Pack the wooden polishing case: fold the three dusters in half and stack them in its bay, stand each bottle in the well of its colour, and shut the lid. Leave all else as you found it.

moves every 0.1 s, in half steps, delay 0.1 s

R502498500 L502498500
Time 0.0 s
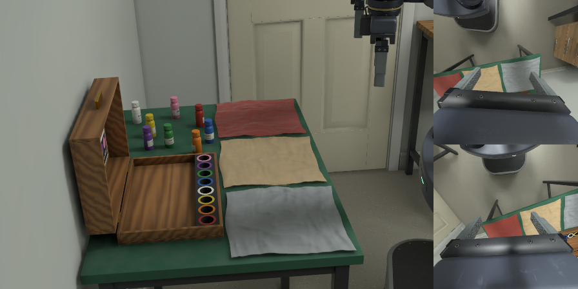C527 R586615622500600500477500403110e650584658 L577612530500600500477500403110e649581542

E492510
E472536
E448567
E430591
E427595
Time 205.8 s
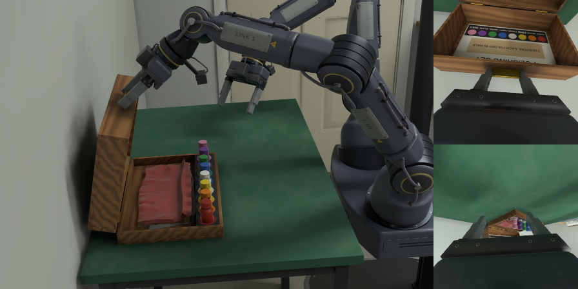C527 R501663612460577450578500438090e593585658 L441621536424565496505500400060e556596506

L538506502
L536506502
L534508502500500498500
L534508502
L536510502
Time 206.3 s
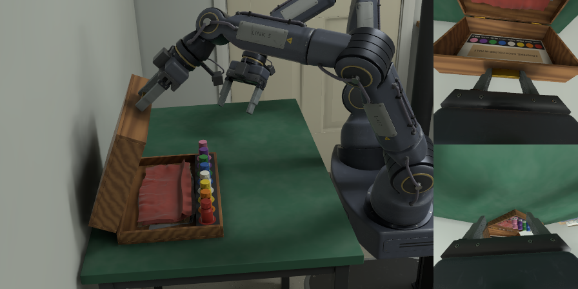C527 R501663612460577450578500438090e593585658 L450623536425566496505500400060e564592503

L534510502500498496500
L528508501
L522506501
L514502501
hold
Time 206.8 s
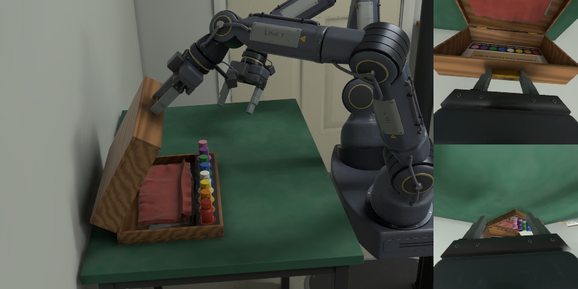C527 R501663612460577450578500438090e593585658 L457626537426567496506500400060e570590502

hold
L512502501
L522508501500500498500
L532514502
L534516502
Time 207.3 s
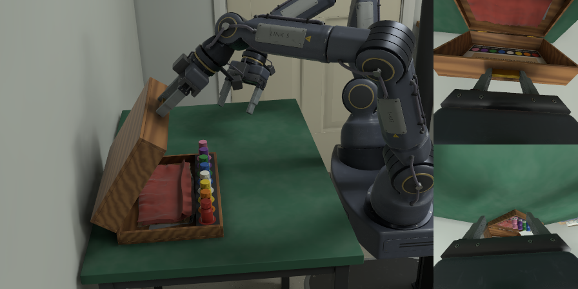C527 R501663612460577450578500438090e593585658 L461627537427568496506500400060e572589502

L536518502500500498500
L536520502500498496500
L536520504
L536522504
L534524504500500498500
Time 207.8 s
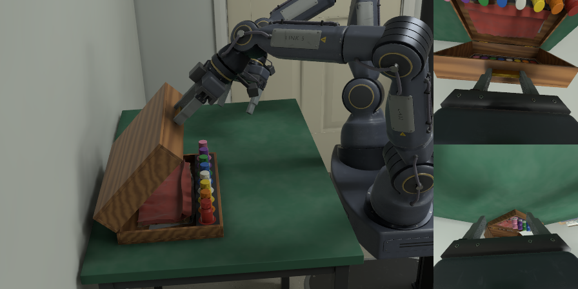C527 R501663612460577450578500438090e593585658 L470633537428569496506500400060e579587501

L532524504500500496500
L532526504
L530526503
L530528503500498496500
L528528503
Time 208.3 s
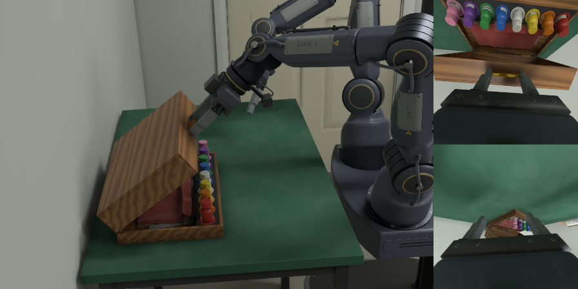C527 R501663612460577450578500438090e593585658 L477641538429570496505500400060e585586500

L528528503
L528530503500500498500
L526530503
L524530503
L522530503500500496500
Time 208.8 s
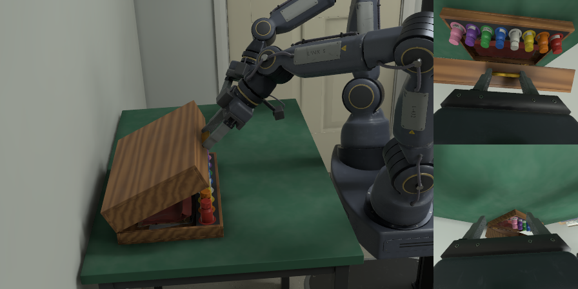C527 R501663612460577450578500438090e593585658 L484650538430571496505500400060e588586500

L522532503
L522534503
L520534503500498498500
L520534503
L518534503500500496500
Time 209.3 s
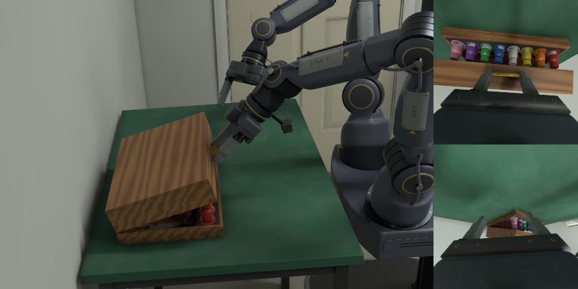C527 R501663612460577450578500438090e593585658 L488659538432573496505500400060e588586500

L516536503
L514536503
L512528503500498498500
L510522502
L508512502
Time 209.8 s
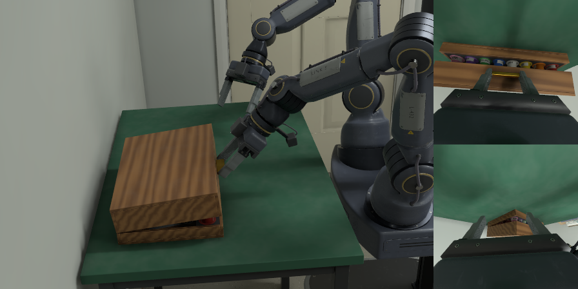C527 R501663612460577450578500438090e593585658 L491668539433574496505500400060e586586500

hold
L504498502
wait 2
L504500502500500498500
L504504502
L504506502
L506508502
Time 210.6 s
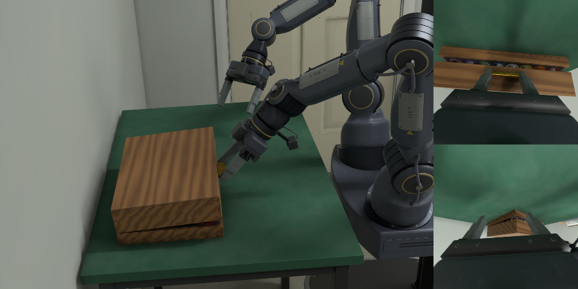C527 R501663612460577450578500438090e593585658 L492670539433574496505500400060e584586500

L506510502
L506512502
L506510502
L504510502
L504508502
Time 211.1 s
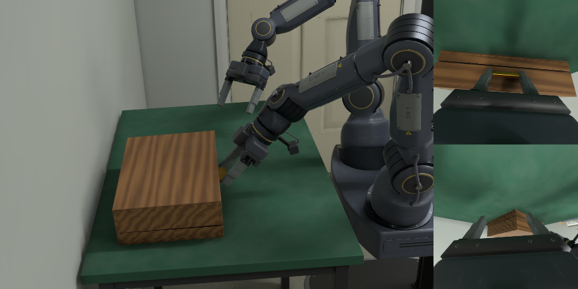C527 R501663612460577450578500438090e593585658 L492674539433574496505500400060e583586501

L504506502500498498500
hold
hold
L504506502500500496518
L504504502
hold
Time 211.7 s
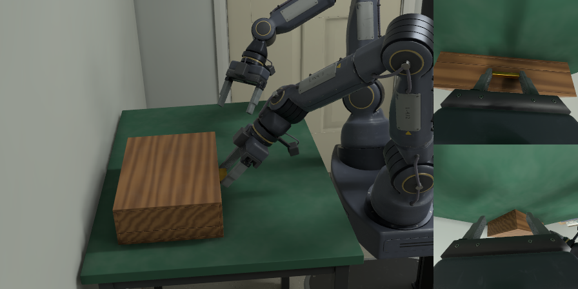C527 R501663612460577450578500438090e593585658 L492674539433574496505500400060e582587501

hold
hold
hold
hold
hold
L510492500500500502504
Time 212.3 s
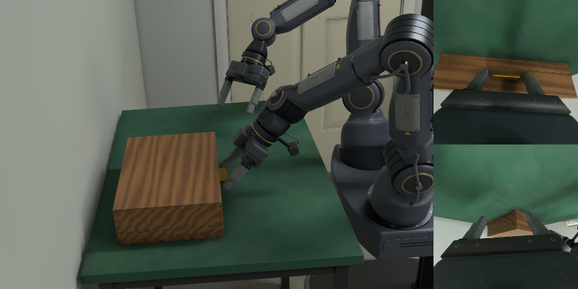C527 R501663612460577450578500438090e593585658 L493675539434575496505500400078e582587501

L518486501500500502510
L526480501
L530476499500500498518
L536470496
L539464490500500498506
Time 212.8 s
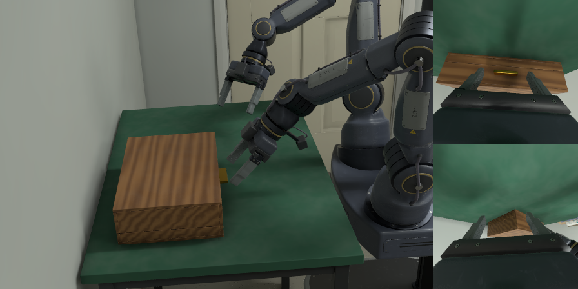C527 R501663612460577450578500438090e593585658 L498670539434575496505500400096e588586500

L541464480500500494500
L542462468500498490505
L540462462500500490500
L538466460500500490503
L532472465500500490500
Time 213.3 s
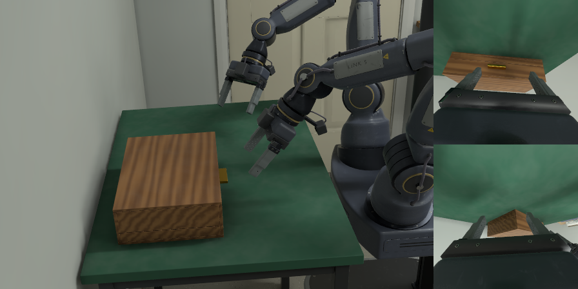C527 R501663612460577450578500438090e593585658 L509660532439579497506500400110e608585500

L523478473500500492500
L513488485
L504494494500500498500
hold
hold
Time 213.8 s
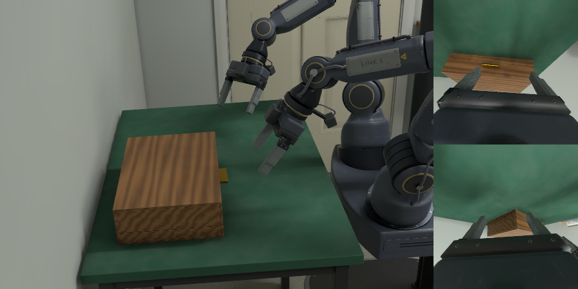C527 R501663612460577450578500438090e593585658 L513656527443582497506500400110e616587500

hold
hold
hold
hold
hold
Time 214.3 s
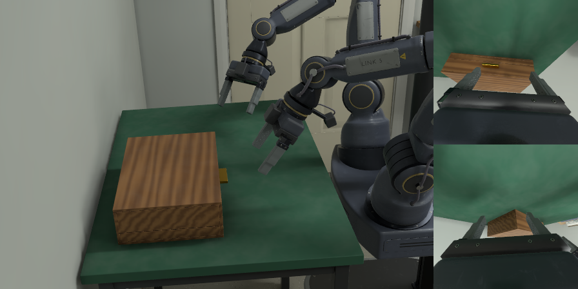C527 R501663612460577450578500438090e593585658 L513656527443582497506500400110e616587500

hold
hold
hold
hold
hold
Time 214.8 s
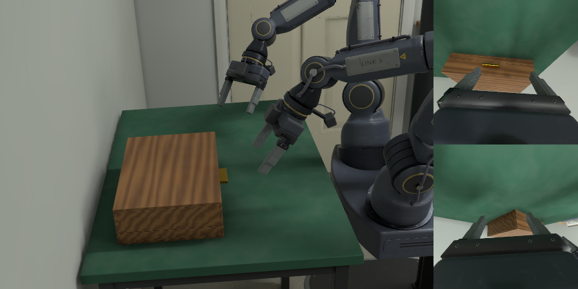C527 R501663612460577450578500438090e593585658 L513656527443582497506500400110e616587500

done
